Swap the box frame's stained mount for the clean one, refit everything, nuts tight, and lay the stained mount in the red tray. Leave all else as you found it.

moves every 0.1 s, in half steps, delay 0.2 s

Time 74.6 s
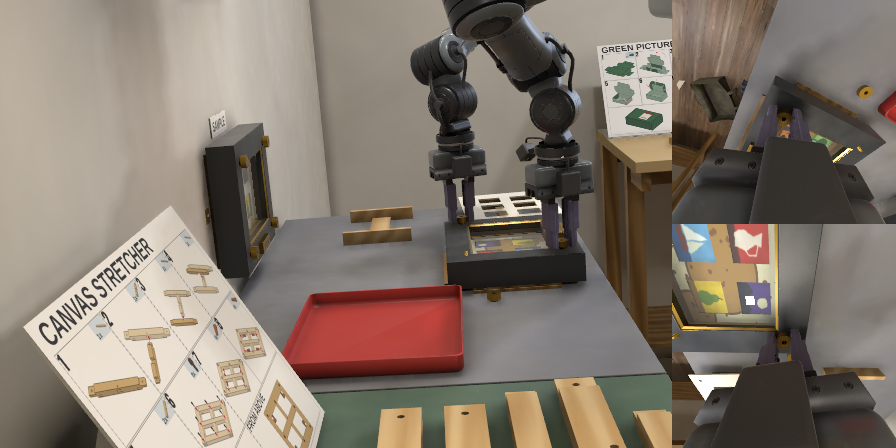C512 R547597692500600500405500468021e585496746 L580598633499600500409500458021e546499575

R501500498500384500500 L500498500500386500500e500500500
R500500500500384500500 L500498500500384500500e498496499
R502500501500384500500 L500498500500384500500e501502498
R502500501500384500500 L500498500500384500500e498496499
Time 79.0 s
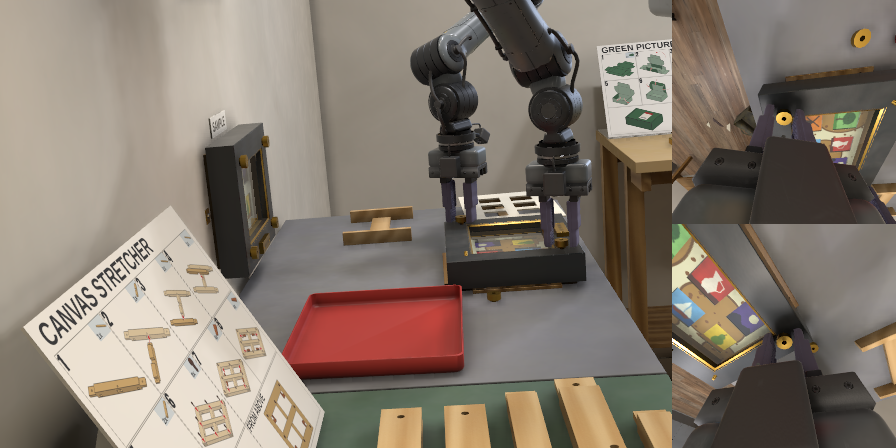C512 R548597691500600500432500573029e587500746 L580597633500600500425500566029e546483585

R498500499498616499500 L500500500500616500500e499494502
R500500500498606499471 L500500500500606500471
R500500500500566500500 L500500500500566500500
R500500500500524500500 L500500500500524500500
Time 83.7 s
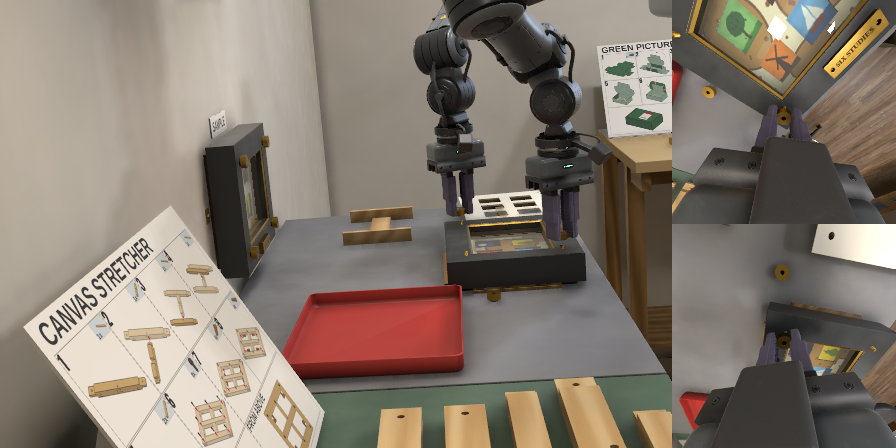C512 R546593693500600500599500515021e578479743 L580593631500600500597500524021e545495573

R467498525500600500500e505508504 L496500465500606500500e490462486
R465500525500604500500 L497500463500610500500e490462484
R466500523502604501500 L497500463500610500500e492464485
R466502523502606501500 L497500463500612500500e494466486
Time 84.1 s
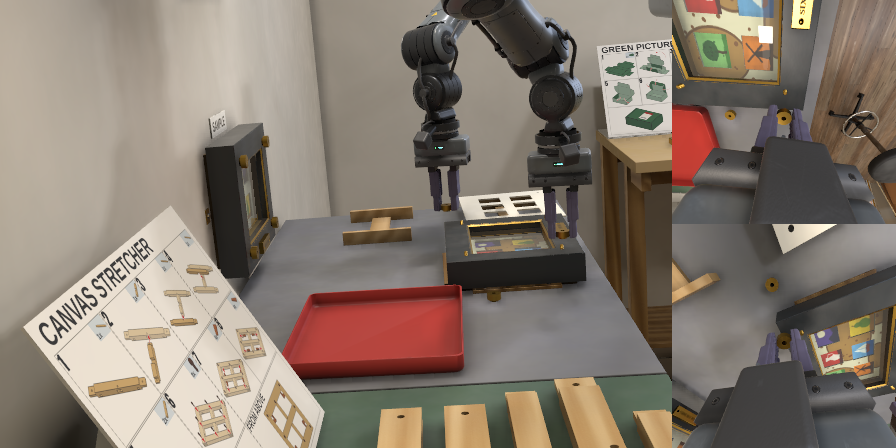C512 R540592697501600500588499453021e579482744 L579592625500600500591500458021e543487570

R465504525499604502500 L496502465500610500500e495468488
R469510524499596502500 L496510467500602500500e497474491
R474522521500584500500 L496522472500588500500e499492491
R481544513500558500500 L498544480500560500500e503534484
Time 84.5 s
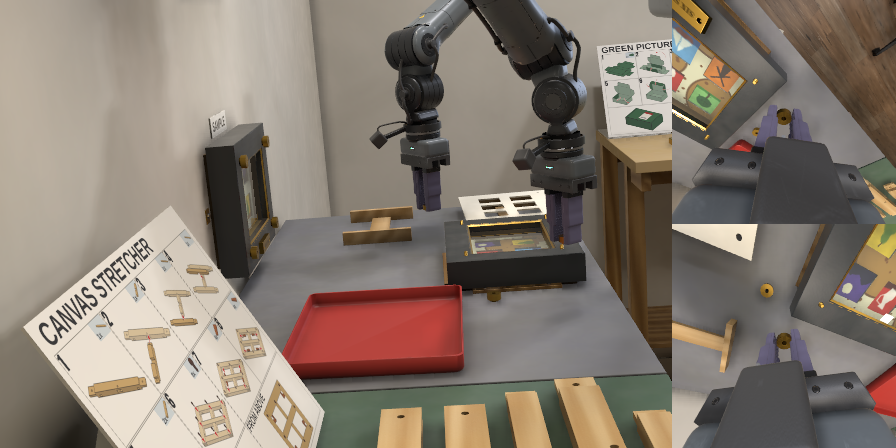C512 R532593703500600500528500404021e580486744 L578593617500600500530500405021e542480568

R490562505502530501500 L499564489500532500500e509574471
R499566502502512501500 L501566496500514500500e514582471
R500558500 L501556498e516570476
R499540502 L500540500e514552481
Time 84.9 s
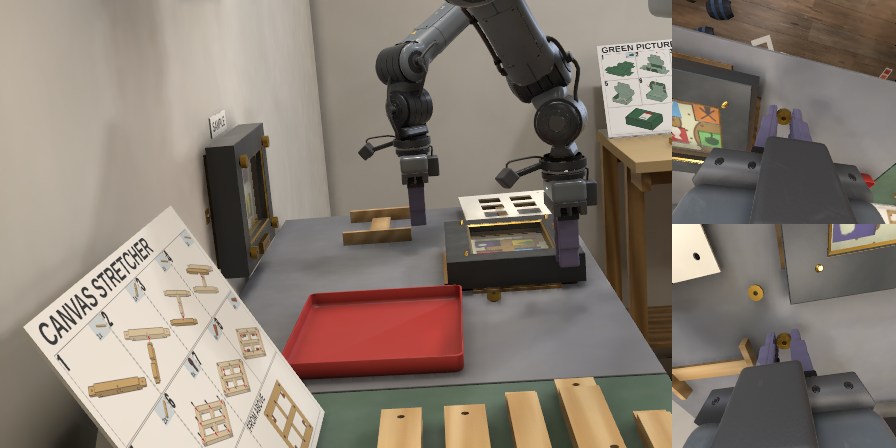C512 R529603705500600500491500400021e578493740 L578603613500600500492500400021e544492563

R498524499500500500513 L497526501500500500513e509532486
R500512500500500500500 L497512501
hold
R500500500 L500500500
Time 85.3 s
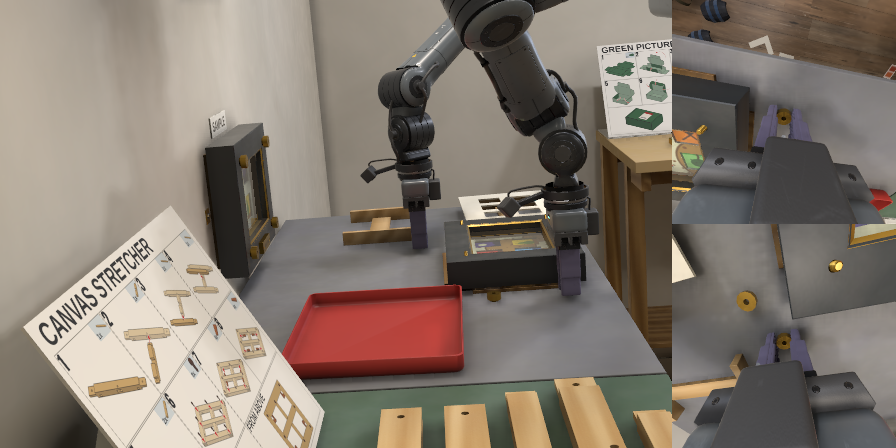C512 R529611705500600500490500400021e577497738 L578611613500600500491500400022e546500560

hold
hold
hold
hold
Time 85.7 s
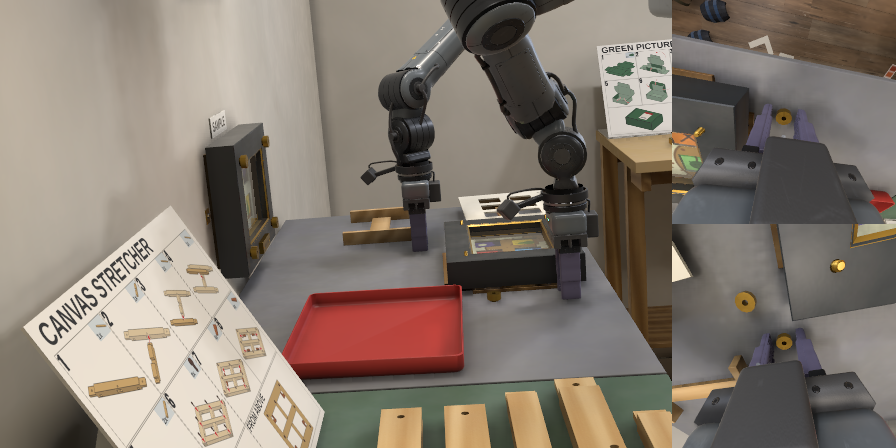C512 R529611705500600500491500400034e577497738 L578612613500600500491500400034e546500560

R500484500 L500484500
R500464500 L500464500
R497438501 L499438502
R502422501 L499422502
R512424495 L494424506
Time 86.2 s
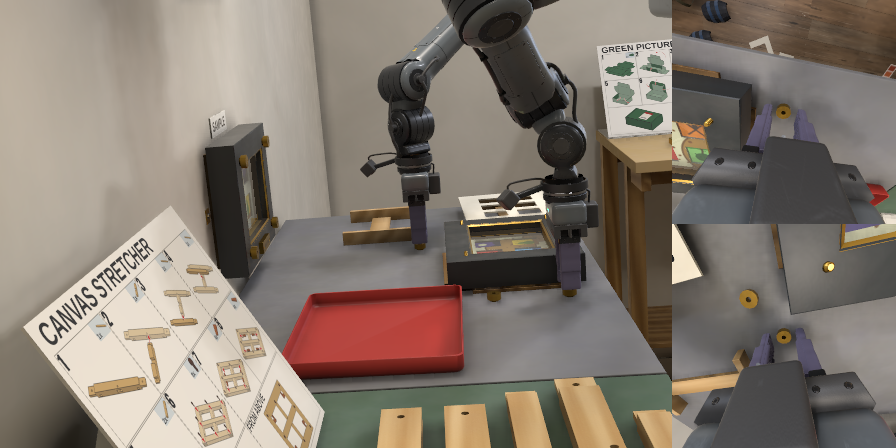C512 R529604705500600500491500400034e578493741 L578604613500600500491500400034e544495559

R528438490500500500526 L487438515500500500526
R556462482 L476462528
R582484474 L466484542
R596498470 L460498548
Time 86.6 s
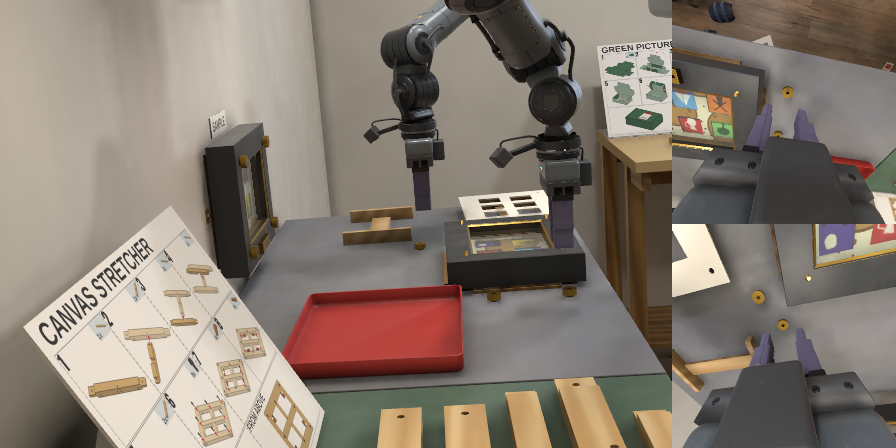C512 R538590702499600500491500400038e583486747 L574590618500600500491500400042e542487560

R596504468e527502521 L456504547e501492536
R594506469e520500515 L458506545
R585506470e519508512 L461504544
R565504479499500497500e516510509 L471502533
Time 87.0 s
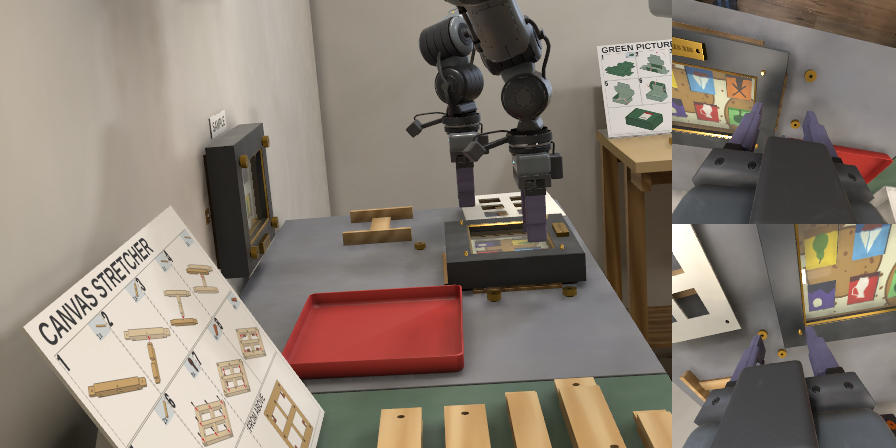C512 R556590696499600500491500400060e589487752 L566591627500600500491500400060e542485567

R543502484 L481502521
R521502492 L490502512
hold
hold
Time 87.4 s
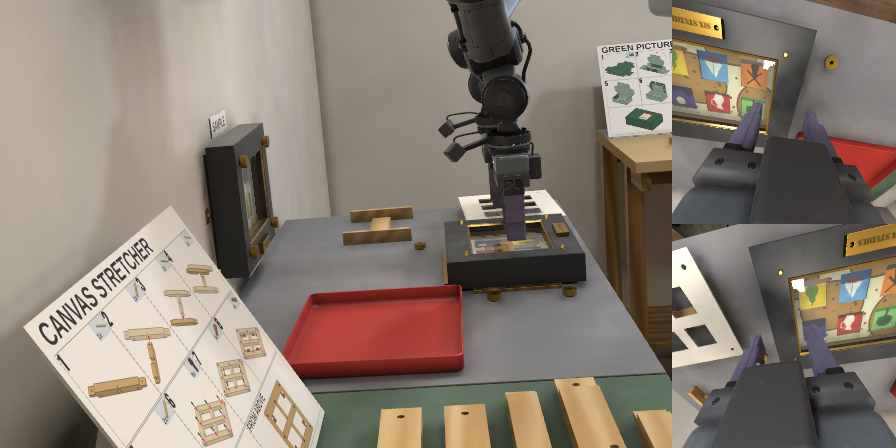C512 R567591692500600500491500400060e591488753 L561591632500600500491500400060e543485571

hold
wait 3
R500510500 L498510499
R500522500 L498524499
R500534500 L498534499
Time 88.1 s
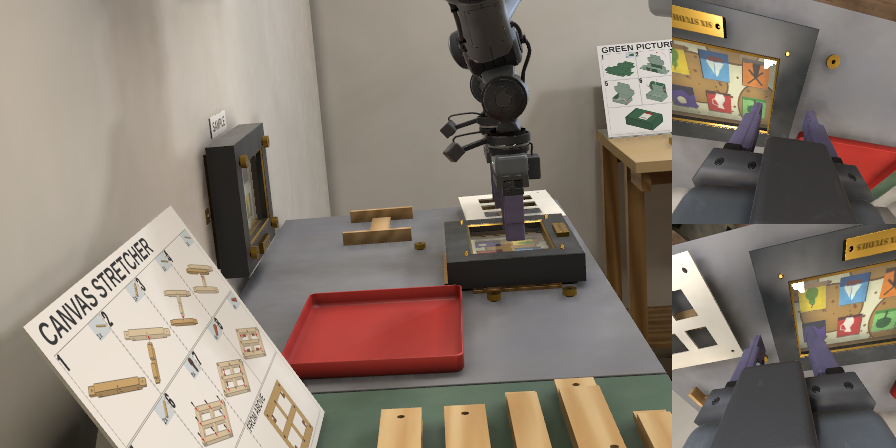C512 R566591692500600500491500400060e591489753 L561591632500600500491500400060e543486571

R500538500 L498536499
R501532498 L500532500
R501524498 L500526500
R500514500 L500514500
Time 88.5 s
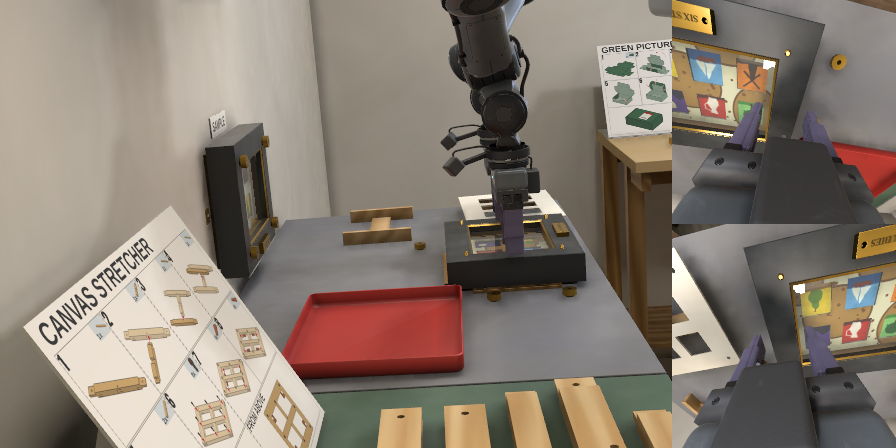C512 R566598692501600500491500400060e591493751 L560598632500600500491500400060e544491572

hold
hold
R500500500500502500460 L500500500500500500460
R500500500500502500460 L500500500500500500460
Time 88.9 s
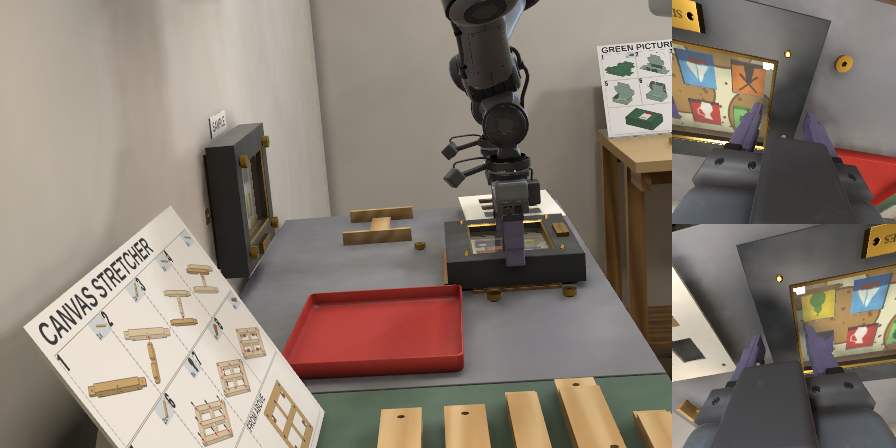C512 R566601692500600500491500400060e591493751 L561601632500600500491500400060e544492572

R500500500500500500460 L500500500500500500460
hold
hold
L500498500500500500460
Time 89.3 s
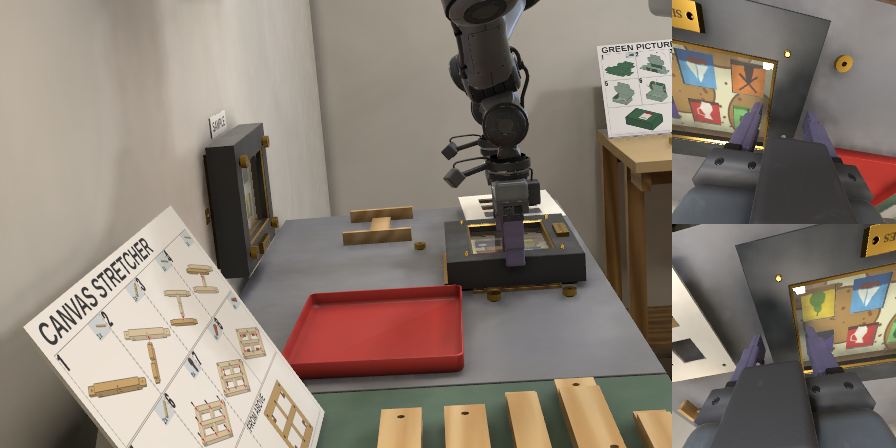C512 R566601692500600500490500400060e591494751 L561601632500600500491500400051e544492572

L500500500500500500490
R500500500500500500460 L500500500500500500490
R500500500500500500490 L500498500500500500490
R500500500500500500490
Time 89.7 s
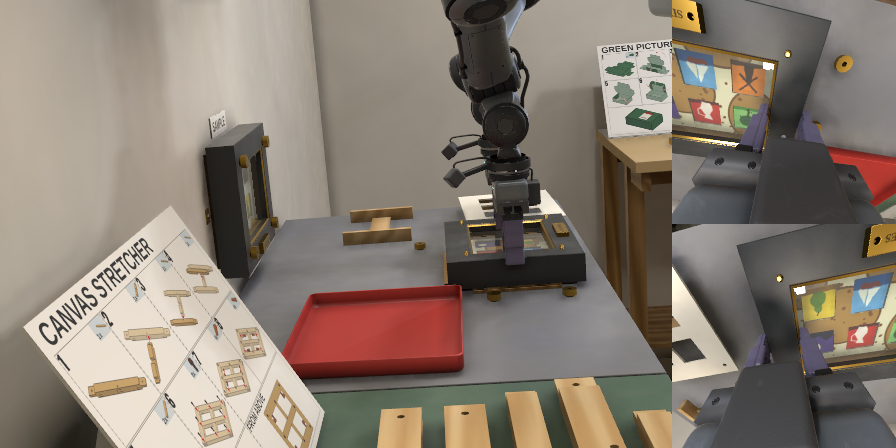C512 R567601692500600500490500400044e591494751 L561601632500600500491500400044e544492572

R500500500500500500490
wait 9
R500484500 L500482500
R500466500 L500464500
R497454501 L497454501
R498450499 L499450502
R498448499 L500448500
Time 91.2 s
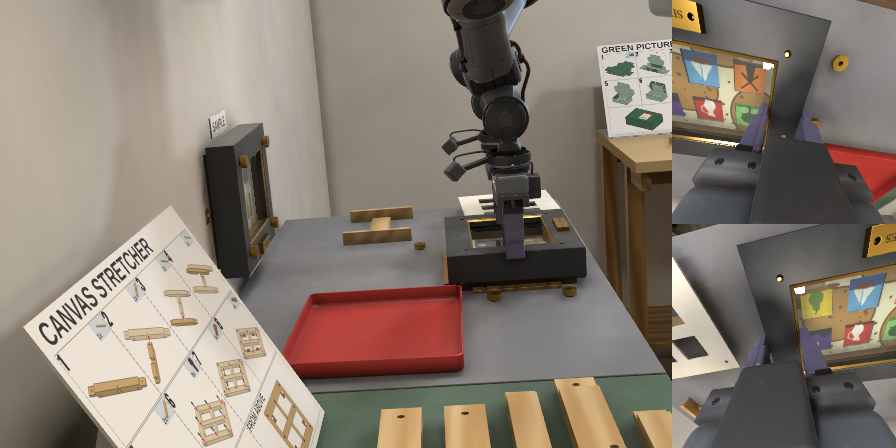C512 R567596692500600500490500400044e591491752 L561596632500600500491500400044e543488571

R499450496e498472506 L499450496
R500458475e480480491 L499458477
R501470450e460494473 L501470450
R500484420e440508452 L502482421
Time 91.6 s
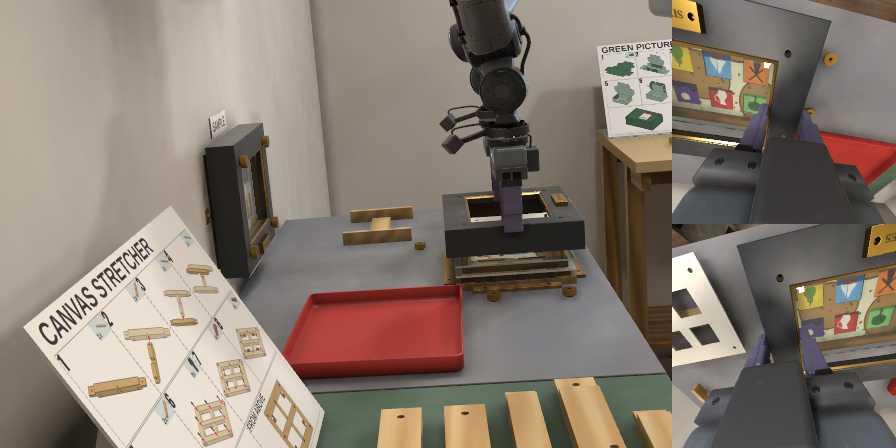C512 R567586691500600500490500400044e590486752 L561586631500600500491500400044e542482567

R502494402e418500428 L503492404e501480412
R502498394e413494411 L504498396e506482403
R502498396e418488402 L504498396
R502500396e426486397 L504500396
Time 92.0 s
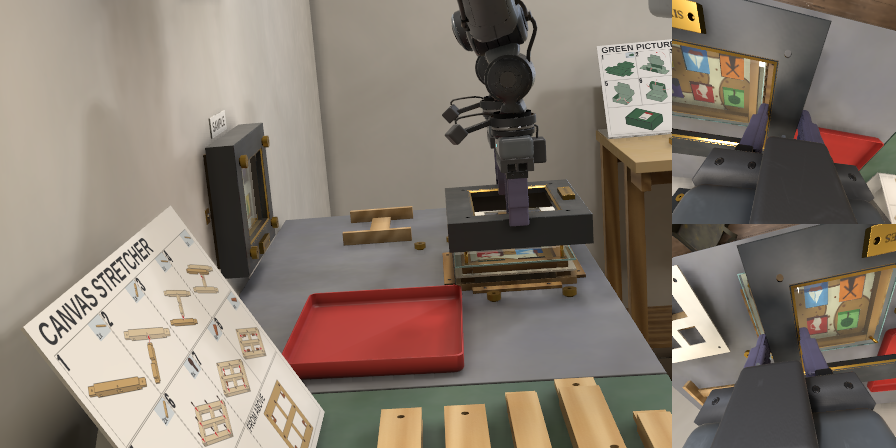C512 R567583673501600500490500400044e574486738 L561582613499600500491500400044e542478549

R502500396e439498395 L504500396
R502498396e449494391 L504498396
R502498396e456486387 L504498396
R500498395e467494391 L501500398e565504388
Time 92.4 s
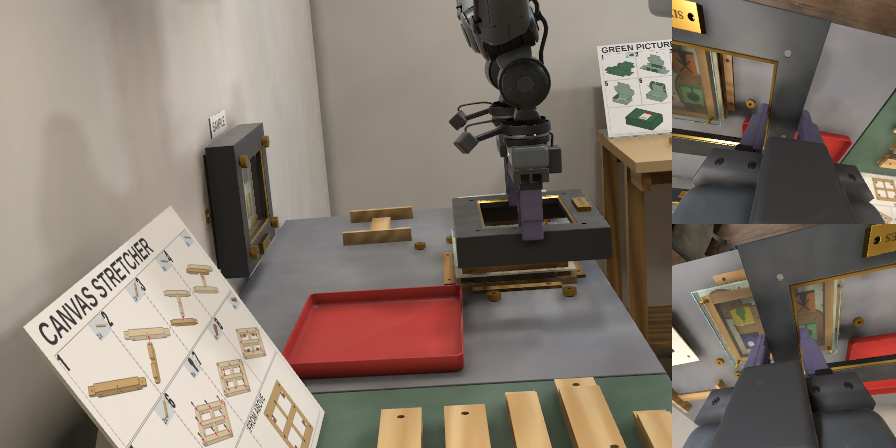C512 R567583650501600500490501400044e559484714 L562583590499600500490500400044e549475525

R502496396e480508397 L503500398e581518385
R502496394e490522405 L506500397e593520391
R502502394497498503500 L504504396e599510406
R500512399 L502516400
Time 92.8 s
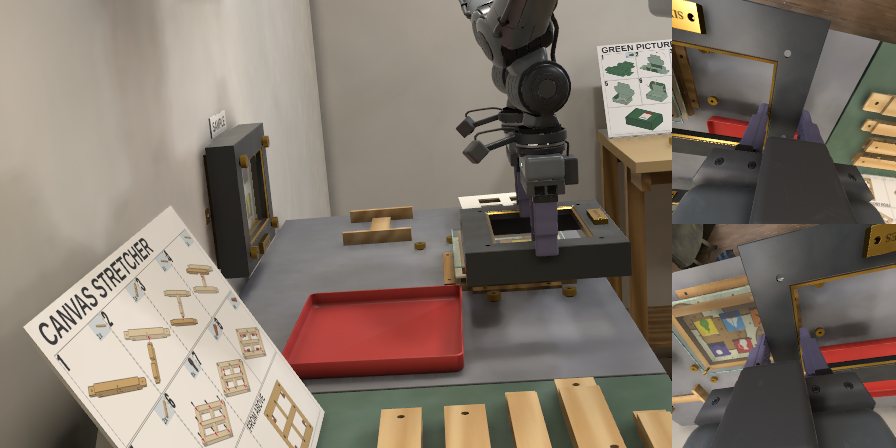C512 R568583625501600501490501400044e554486690 L562582565499600501491501400044e567477500

R500526408 L501530410
R502548429 L503550432e559526466
R501564452 L502566454
R499562477 L500568479
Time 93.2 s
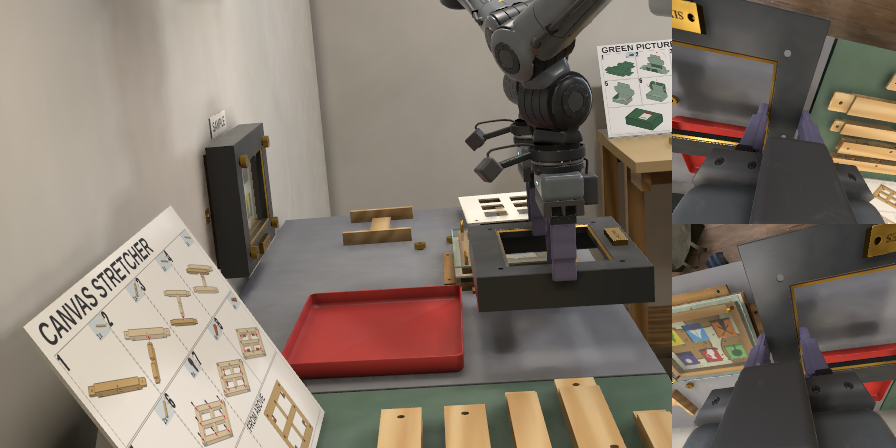C512 R568587607501600501491501400044e556492671 L562587546499600500490500400044e585480486

R499552491 L498558493
R499538497 L498542499
R500522500 L499526502
R500508500 L500512500
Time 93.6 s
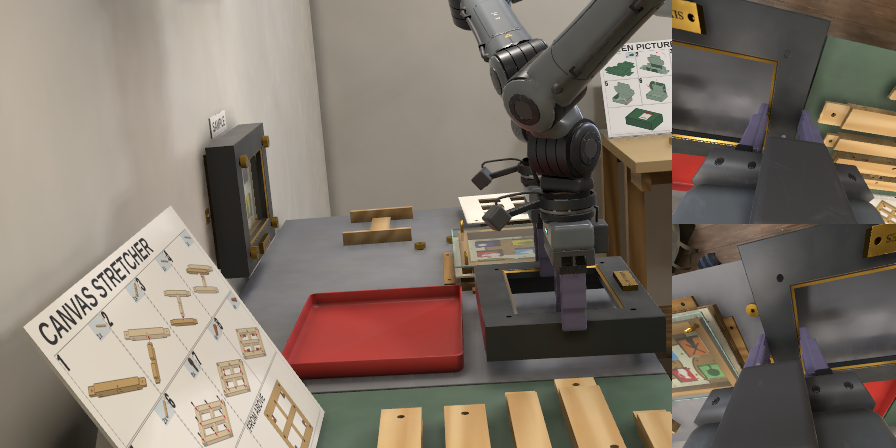C512 R568601602501600501491501400044e559499666 L563600542500600500491500400044e585485487

R498500499497500501500
hold
hold
R498500499497500501516 L499500502498500499516
